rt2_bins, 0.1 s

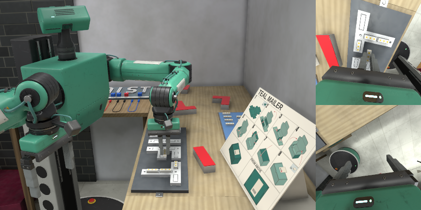R 405 -563 223, 0 0 -100, 0 -100 0, 110. L 520 -126 81, 0 1 -100, -94 -33 0, 11. Base. Camera 862 -1034 606, -35 87 -34, 93 35 -4

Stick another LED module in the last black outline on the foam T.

0 128 128 128 128 128 128 0 137 114 126 128 128 128 238 128 128 128
